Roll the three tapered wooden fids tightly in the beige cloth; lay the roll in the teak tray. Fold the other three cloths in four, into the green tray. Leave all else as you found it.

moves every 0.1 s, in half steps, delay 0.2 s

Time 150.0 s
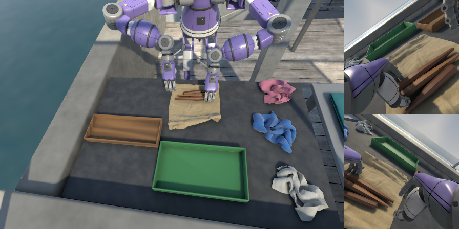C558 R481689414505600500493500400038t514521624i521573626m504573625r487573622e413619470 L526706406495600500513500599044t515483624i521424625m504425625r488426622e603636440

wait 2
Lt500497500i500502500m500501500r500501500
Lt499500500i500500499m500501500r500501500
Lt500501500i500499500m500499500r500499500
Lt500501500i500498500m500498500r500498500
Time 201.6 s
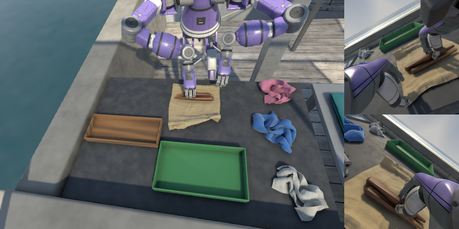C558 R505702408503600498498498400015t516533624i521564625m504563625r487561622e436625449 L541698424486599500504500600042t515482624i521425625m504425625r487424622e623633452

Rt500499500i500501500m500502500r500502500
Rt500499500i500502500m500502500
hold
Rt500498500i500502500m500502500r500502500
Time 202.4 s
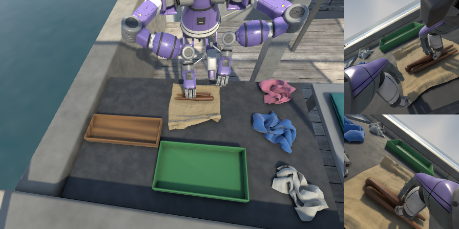C558 R505702408503600498498498400022t516529624i522566625m504566625r487565622e436625449 L541698424486599500504500600042t515482624i521425625m504425625r487424622e623633452

hold
R500498500t500496500i499504500m500503500r500503500
R500496500
R498492500t500497500i500503500m500504500r500503500
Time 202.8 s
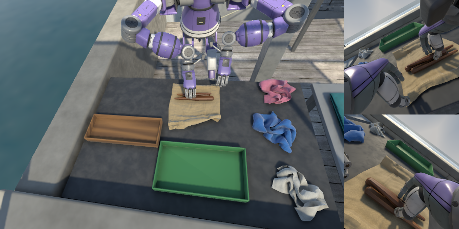C558 R505701408503600498498498400027t515526624i522568625m504568625r487569622e436625449 L541698424486599500504500600042t515482624i521425625m504425625r487424622e623633452

R496486502
R494480504t500497500i500502500m500503500r500502500
R490474503t500498500
R490474503t500498500i500502500r500502500
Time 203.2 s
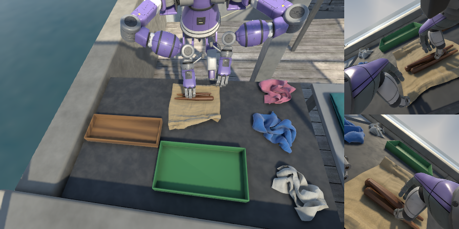C558 R505699408503600498498498400034t515523624i521571625m504572625r487572622e435624450 L541698424486599500504500600042t515482624i521425625m504425625r487424622e623633452

R494480502
R496490502
hold
hold
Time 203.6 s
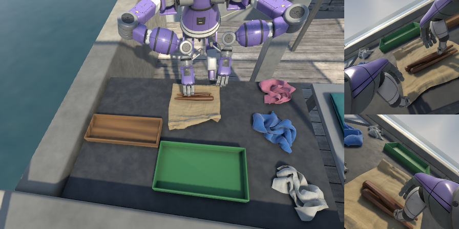C558 R503695409503600498498498400038t515521624i521573625m504573625r487574622e432621451 L541697424486599500504500600042t515482624i521425625m504425625r487424622e623633452

hold
R502500500t500498500i500501500m500502500r500501499
R506500498
R508502499498500500500t500496500i500504500m500504500r500504500
R510502499
R510502501i500502500
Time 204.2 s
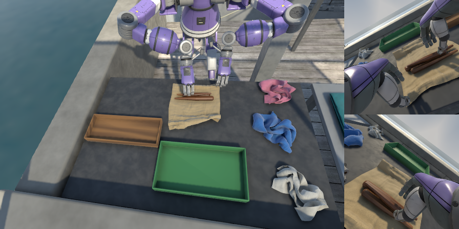C558 R504694409503600498498498400040t515519624i521574625m504574625r487575621e433621451 L541698424486599500504500600042t515482624i521425625m504425625r487424622e623633452

R510504499500502500500t500496500i500503500m500504500r500503500e517500491
R512506499i500503500e515498491
R510506499498502500500t500499500i500501500m500501500r501500500
R508506499t500497500i500504500m500503500r500504500
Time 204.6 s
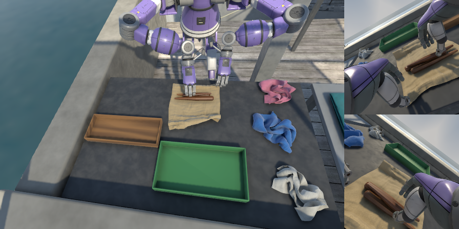C558 R506695409503600497497497400046t515516624i521577625m504578625r487578622e435621450 L541697424486599500504500600042t515482624i521425625m504425625r487424622e623633452

R508508499i500503500r500503500
R510508499
R510508499
R508508499500502500500t500498500i500501500m500501500r500501500
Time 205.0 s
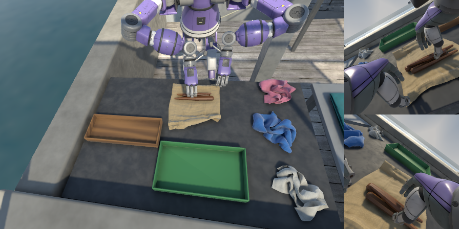C558 R508696408503600496497496400054t515513624i521582625m504582625r487582622e437622448 L541698424486599500504500600042t515482624i521425625m504425625r487424622e623633452

R508508499
R508508499r500501500
R506508498
R506510498500502500500
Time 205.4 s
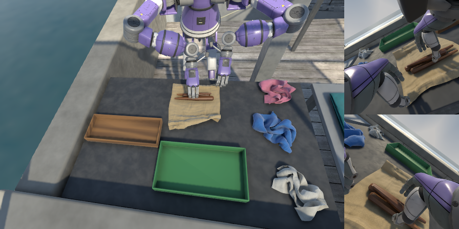C558 R510698408503600496496496400057t515511624i521583625m504583625r487583622e439624447 L541698424486599500504500600042t515482624i521425625m504425625r487424622e623633452

R508510501i500501500m500501500r500501500
R506510500
R504510498
R504512498502502500500
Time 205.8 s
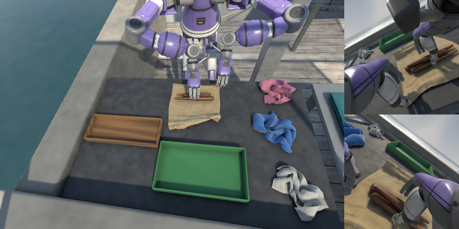C558 R511700408503600496495496400058t515510624i521583625m504583625r487584622e441625446 L541698424486599500504500600042t515482624i521425625m504425625r487424622e623633452

R504512498
R504510500
R502510500
R500512500
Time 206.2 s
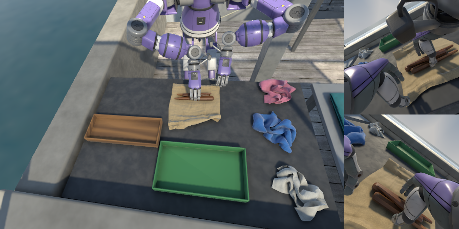C558 R512702408503600497494497400058t515510624i521584625m504584625r487584622e442627446 L541698424486599500504500600042t515482624i521425625m504425625r487424622e623633452

R500512500e504502498
R500512500e504500498
R500510500
R500512500
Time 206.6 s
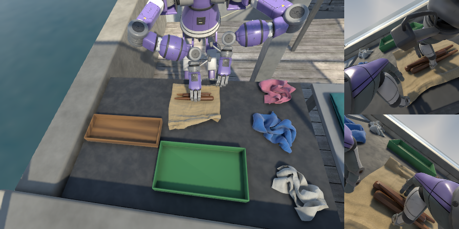C558 R512705408503600497494497400058t515510624i521584625m504584625r487584622e443628446 L541698424486599500504500600042t515482624i521425625m504425625r487424622e623633452

R500510500
hold
hold
hold
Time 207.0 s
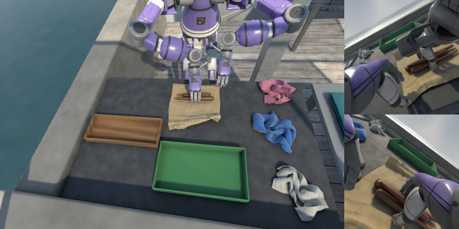C558 R512707408503600497494497400058t515510624i521584625m504584625r487584622e444630445 L541698424486599500504500600042t515482624i521425625m504425625r487424622e623633452

Rt500501500i500499500m500499500r500499500
hold
Rt501502500m500500501r500498500
Rt501505500i500497500m500499500r500498500
Rt500503500i500497500m500496500r500497500
Rt500504500m500498499
Rt500503500i500498500m500499500r500495500
Rt500504500i500497500m500499500r500499500
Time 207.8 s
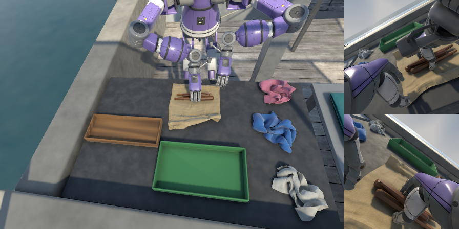C558 R512707408503600497494497400053t515514624i521581625m504582625r487582622e444630445 L541698424486599500504500600042t515482624i521425625m504425625r487424622e623633452

Rm500498500r500498500
Rt500503500i500497500r500496500
Ri500497500m500498500r500495500
Rt500503500m500498500r500495500
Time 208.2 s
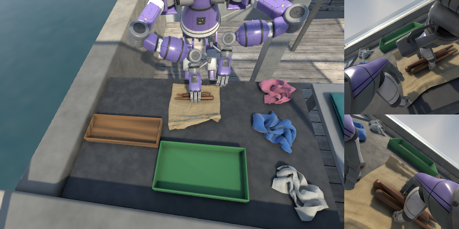C558 R512707408503600497494497400048t515517624i521579625m504580625r487579622e444630445 L541698424486599500504500600042t515482624i521425625m504425625r487424622e623633452

Rt500503500i500497500m500498500
Rt500504500m500498500r500499500
hold
Rt500505499
Rm500499500
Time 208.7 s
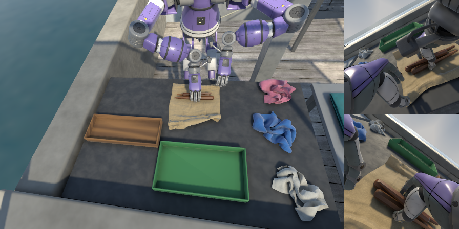C558 R512707408503600497494497400045t515517625i521577625m504577625r487575622e444630445 L541698424486599500504500600042t515482624i521425625m504425625r487424622e623633452

Ri500497500
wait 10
Rt499504500
hold
hold
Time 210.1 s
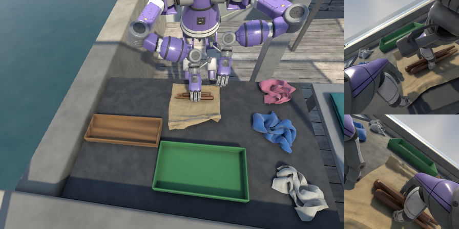C558 R512707408503600497494497400044t515518624i521577626m504577625r487575622e444630445 L541698424486599500504500600042t515482624i521425625m504425625r487424622e623633452

hold
hold
hold
Rt500504499
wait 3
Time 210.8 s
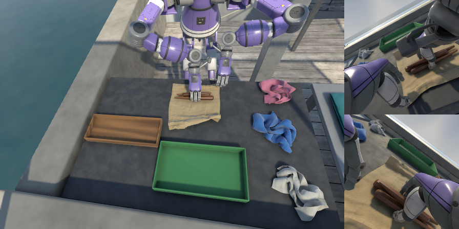C558 R512707408503600497494497400044t515518625i521577626m504577625r487575622e444630445 L541698424486599500504500600042t515482624i521425625m504425625r487424622e623633452

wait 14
Rt501504500
hold
hold
Rt500504500
hold
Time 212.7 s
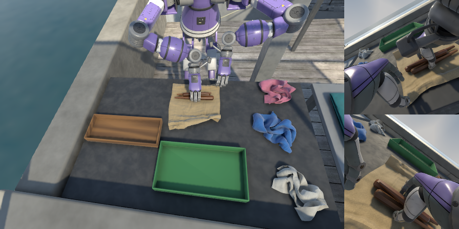C558 R512707408503600497494497400044t515518624i521577626m504577625r487575622e444630445 L541698424486599500504500600042t515482624i521425625m504425625r487424622e623633452

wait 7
Rt499504499
hold
hold
hold
hold
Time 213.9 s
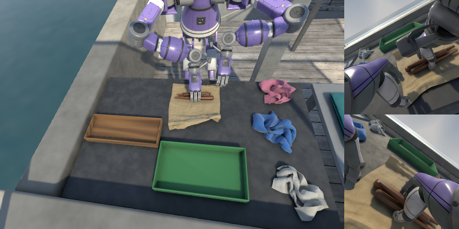C558 R512707408503600497494497400044t515518624i521577626m504577625r487575622e444630445 L541698424486599500504500600042t515482624i521425625m504425625r487424622e623633452

hold
Rt500504500
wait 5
R498500496
R498500494
R499500492
R499500490
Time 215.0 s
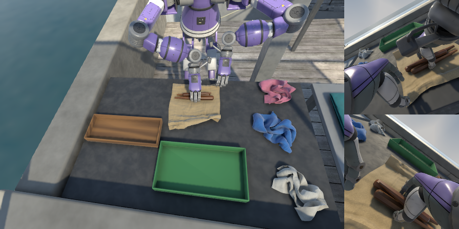C558 R512707407503600497494497400044t515517625i521577626m504577625r487575622e444630445 L541698424486599500504500600042t515482624i521425625m504425625r487424622e623633452

R501500490500498500500
R501500490
R499500490
R499498488
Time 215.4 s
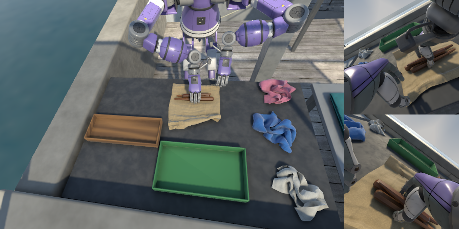C558 R512707405503600497495497400044t515517625i521577626m504577625r487575622e444629445 L541698424486599500504500600042t515482624i521425625m504425625r487424622e623633452

R499498488500498500500
R499500490t501505499
R499500492
hold
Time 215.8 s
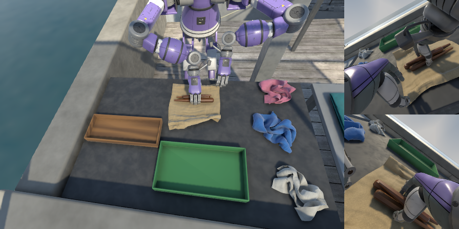C558 R512707403503600497495497400044t515517625i521577626m504577625r487575622e444629445 L541698424486599500504500600042t515482624i521425625m504425625r487424622e623633452

Rt500504500
hold
hold
hold
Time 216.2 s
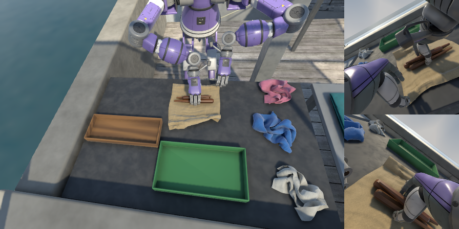C558 R512707402503600497496497400044t516518624i521577626m504577625r487575622e444629445 L541698424486599500504500600042t515482624i521425625m504425625r487424622e623633452

Rt500502500i500499500
Rt500500499i500499500m500499500r500499500
Rt500499500i500501500m500501500r500501500
Rt500498500i500502500m500502500r500502500
Rt500498500i500503500m500503500r500503500
Rt500498500i500503500m500503500r500503500
Rt500498500m500501500r500505500
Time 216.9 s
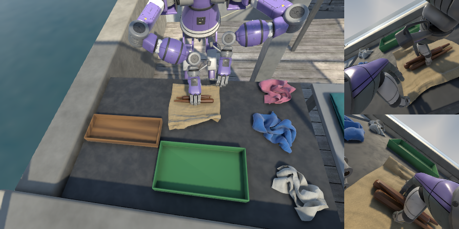C558 R512707402503600497496497400047t515516624i521578626m504578625r487576622e444629445 L541698424486599500504500600042t515482624i521425625m504425625r487424622e623633452

hold
R500496498t500497500i500502500m500502500r500504500
R500490500
R498474500
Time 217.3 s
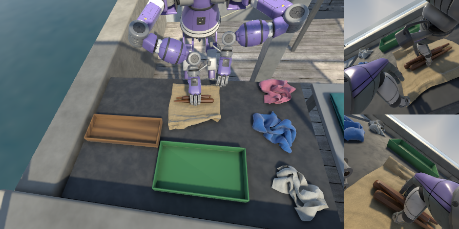C558 R512707402503600497496497400051t515514625i521580626m504580625r487581622e444629445 L541698424486599500504500600042t515482624i521425625m504425625r487424622e623633452

R494454500e486464503
R483446507t500504500i500498500m500499500r500498500e477460508 Lt500498500i500501500r500502500
R472458522502500498500t500506500i500497500e465472518 L498500500500500498500t500496500i500502500m500501500
R464474532t500504500i500496500m500496500r500496500e456480523 L496502500500498498500t500499500i499500500m499500500r500503500
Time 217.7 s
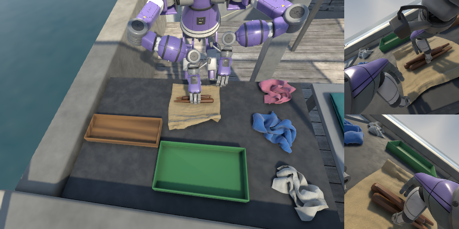C558 R511703402503600497496497400055t515511624i521582626m504582625r487582622e442625446 L541698424486599500504500600042t515482624i521425625m504425625r487424622e623633452

R461486535502502498500t500504500m500498500 L494502500500498498500t500496500i500502500m500502500
R461492537504502498500t500501500i500498500m500498500 L494502500500498496500t500499500r500503500
R465496538t499500500r500496500 L494502500t500498500i500501500m500501500
R465500540502502500500t500503500i500496500m500498500r500494500 L492504499500498496500t500496499i500502500m500501500r500502500
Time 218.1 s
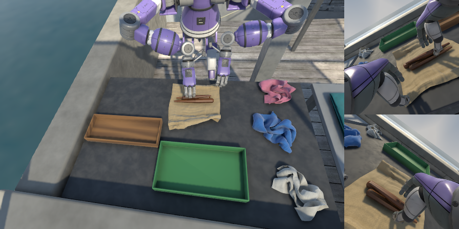C558 R504695408504600498495498400048t515516625i521578626m504579625r487579622e434621450 L541698424487599501503500600039t515479624i521426625m504425625r487427622e622633451

R467502542500504500500t500502500i500497500r500497500 L490504499498498496500t500498500i500503500m500504500
R469506542500506500500t500505500i500494500m500495500r500494499e468500524 L486504499498498494500t500497500i500502500m500501500r500502500
R471510542502506500500t500504500i500494500m500495500 L482504501500498494500t500500501m500501500
R473518540502506500500t500504500i500494500m500495500r500494500 L478508500500498494500t500501500r500503500
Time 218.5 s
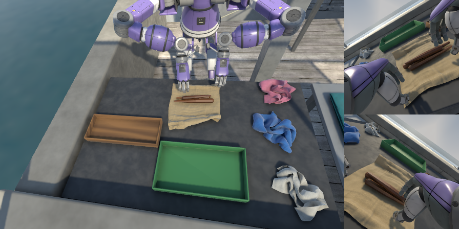C558 R497694417505600499493499400043t515518625i521575626m504577625r487574622e426621456 L539698424490599500502500600033t515476624i521429625m504427625r487429622e619634448

R477528540t500504500i500495500m500495500 L474514498t500497499i500502500m500502500
R486532533500502500500t500505500m500495500 L474516498500500496500t500498500
R495530518t500501500m500498500 L482516499500500498500t500499500i501500500m500499500
R499522508t500505499i500497499m500499500 L492512501t500497500i500501500m500501500
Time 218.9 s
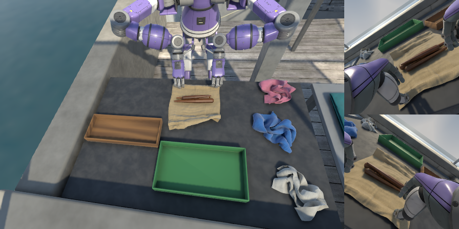C558 R491698426505600499490500401032t515523625i521568626m504572625r487569622e421624461 L535700424494600500501500600031t515475624i521430625m504429625r487432622e612636444

R502512502t500502500i500500499m500498500 L498506500t500501500i500499500
Lt500497499i499502500
R500500500i500501500 Lt499501500m500502500
Lt500499500i500501500m500501500
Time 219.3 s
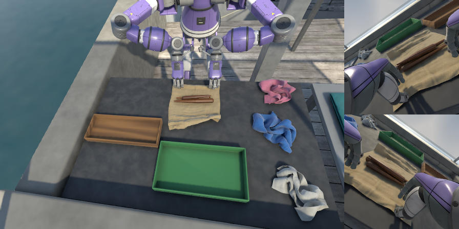C558 R491703428505600499489500401026t515526624i521566625m504569625r487568622e421627461 L532703424495600500501500600028t516473624i521431625m504429625r487432622e609638443

R500500498 L500502500t500493499i500503500m500502500
R500504498e504496496 L500506498t501486496i500507498m500503499
R500510498 L500510498t500499500i500501500m500501500
R500514496498500500500 L500512496498500500500t499507501
R500514498 L500514496t499510503m500500501
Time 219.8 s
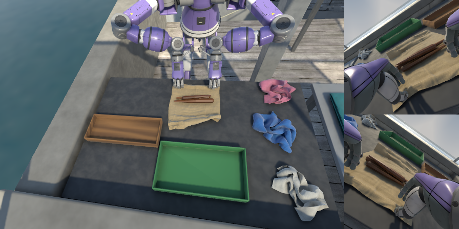C558 R491703428505600499489500401024t515527625i521566625m504567625r487568622e421627461 L532703424495600500501500600018t516466623i521435625m504433625r487432622e609638443

R498514498 L500514496498500500500e496502498
R498512496498502500500 L500512496i500499500
R500510498 L500508496
L500506498
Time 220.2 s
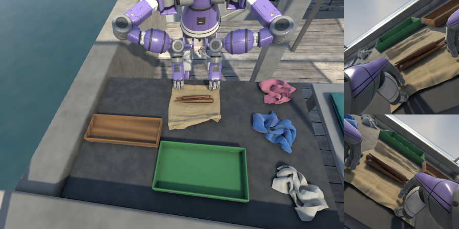C558 R491706427505600498489499401024t515527625i521566625m504567625r487568622e421629461 L532706423495600499501501600024t515472624i521434625m504433625r487432622e608639443

R500502500
hold
hold
hold
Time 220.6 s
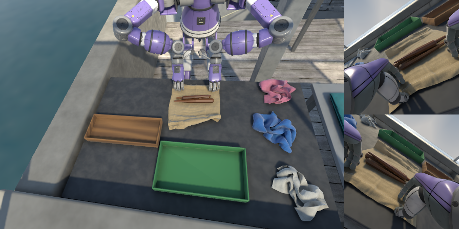C558 R491707427505600498488498401024t515527625i521566625m504567625r487568622e422630460 L532708423495600498501502600025t515473625i521433625m504433626r487432622e608640443

hold
R500502500 L500502500
R500506500 L500504500
R500506500 L500506500
R500506500 L500506500
L500508500
R500506498t500502499r500496500 Lt501499500i500501501m500501500r500502500
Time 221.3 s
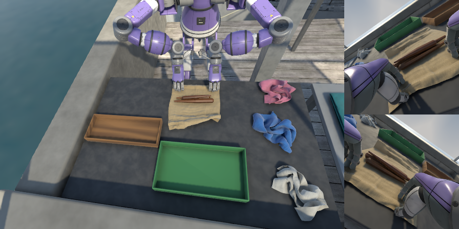C558 R491708427505600498488498401024t515527625i521566625m504567625r487568622e422630460 L532708423495600498501502600025t515473625i521433625m504433626r487432622e608640443

R500504496t501508498i500497499m500498499r500494500 L500506498
Rt501516495i499493498m500496498 L500506496t501498500i501500500r500504500
R500504496t502524492i499488497m500493498 Lt501489497i500505498m500504499r500506500
Rt502521492i499489497m500494498 L500504496t502479494i500510497m500506498
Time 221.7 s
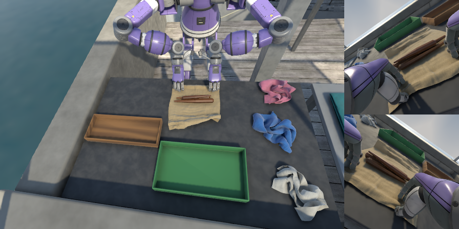C558 R491708427505600498488498401022t515529624i521566625m504566625r487565622e422630460 L532708423495600499501502600024t514473625i521434626m504434625r487434622e608640443

R500502496i500491498m500495499r500499500 L500504496t503472489i499515495m500508497
R500502496t502511495i500491497m500496499r500498500 L500504498
R500504498i500490497m500496500r500497500 L500504498t502487495i499509497m500505499r500502500
R500504498t501512495 L498504498t502488495
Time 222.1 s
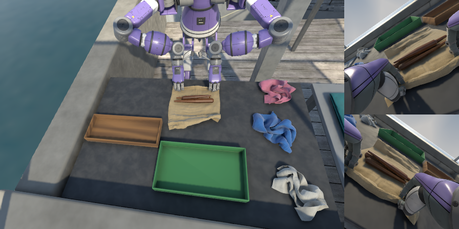C558 R491709426505600498488498401000t516546619i520559623m504560623r487562622e422631460 L532708422495600499501501600000t516456620i521442623m504440624r487439622e608640443

R500504498t501513495i499489496m500496499r500497500 L498504496t502487495m500504499r500502500
R500504496m500496499 L500506496500500500500t502486494i500512496m501505499r500503500
Rt501514494i499488496m500496499
R498506496i500487496r500498500 L500506498i500513496
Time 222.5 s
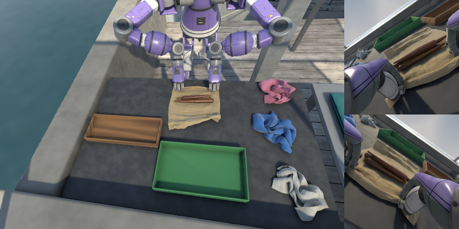C558 R491709426505600497488498401000t517546619i521559624m504558623r487558622e422631460 L532709421495600498501502600000t516454620i520441624m504443623r487441622e608641443

R498506496m500495499 L500506496t502485493m500505498r500502500
R498504496t502515493i500486495 L500506496i499513495
R500504496r500499500 L500506496t502484493i499513495
R500506496t502516493m501495498r500499500 L500504496
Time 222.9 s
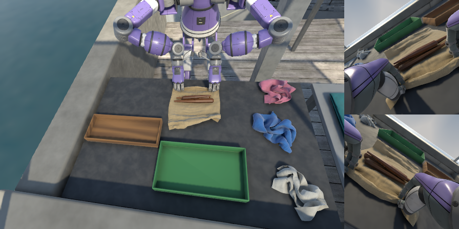C558 R491709425505600497488498401000t517546620i521558624m504556624r487556622e422631460 L532708421495600498501502600000t516454620i521442624m505444623r487444622e608641443

R500504496 L502504496
R498504496i499486495 L502506496m500505498r500501500
Rm500495498r500499500 Lt502484492i500514494
Rt501516492
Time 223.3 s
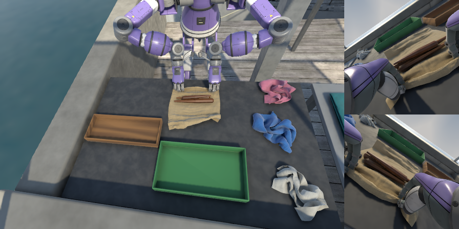C558 R491708425505600497488498401000t517547620i522559625m504556624r487555622e422631460 L532708420495600498501502600000t516454621i520441625m504444624r487445622e608640443

Ri498485494
Rr500499500 Li500514495
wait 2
Lm500505498
Lt502483492i499515494
hold
Lm501505498
R500502500500498502500 L500502500r500501500
R500496500 L500496500502502500500
R500486500502498500500t502517492 L500486500m500506498
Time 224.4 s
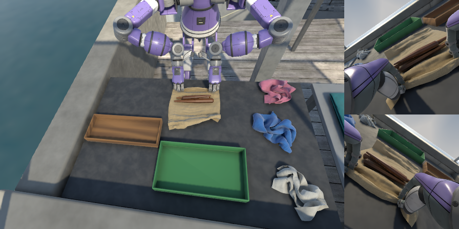C558 R491708424505600497488498401000t517547621i521559625m504555624r487553622e422630460 L532708420495600498501502600000t516454621i520442625m504444624r487446622e608640443

R500476498504498498500 L502476500504502500500
R500472496506498498500 L500472498506502500500
R498474494508498501500i499484494m500495498 L499472492508500499500t502483492
R499474488510500501500 L499476488510500499500i500516494
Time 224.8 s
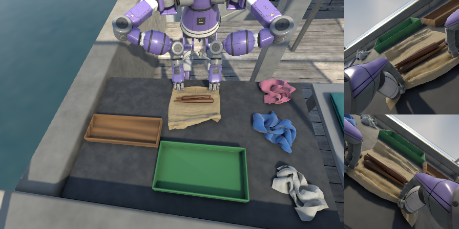C558 R491706424505600499490499401000t517547621i521559625m504555624r487553622e421629461 L532706420494600500502501600000t516454621i520441625m504445624r487447622e609639443

R499476486512500499500e500470498 L499476484512500499500
R499478484514500499500m501494498e502468496 L501478484512500499500t502482492r500501500
R497478480514500499500r500499500 L499478482514500501500
R498480478514500499500i500483494 L499482480514500501500m501506497e498476496
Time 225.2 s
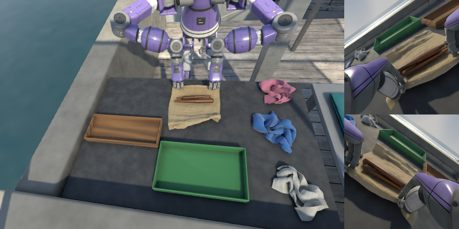C558 R490700422506600506490506401000t516547621i520559625m504555624r487553622e421623461 L532700418495600507502493600000t516454621i521442625m504445624r487447622e609635442

R500482476514500499500 L500484476514500501500t502482491i499517493
R500486474514500499500t502518491m500494497 L500486476516500499500
R498490474516500499500 L500488476516500499500
R498490472516500499500r500499500 L498490474516500499500
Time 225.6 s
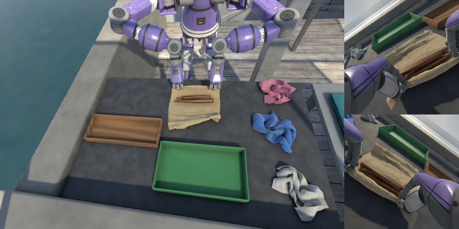C558 R490696418507598516491517402000t517546621i521558625m504555625r487553622e422618460 L532696414495598517502483599000t516453621i522441625m504445624r487448622e609630441

R498492472516500497500i499483493 L498494474516500499500
R498494470516500497500 L500496474516500499500
R498498470518500499500e523492482 L498496474518500501500
R500500470518500499500 L498498474518500501500
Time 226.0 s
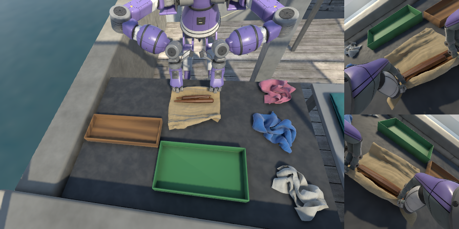C558 R490694413507596526491527404000t517546621i521558626m504554624r487552622e425616457 L531694410496596527502473596000t517453621i523441625m504445624r487448622e606628440

R500502470518500499500 L500502474518500499500
R498504474516500499500 L500504478516500499500e477498490
R497506482512500499500 L499504484512500501500e482496493
R501504490 L499502492
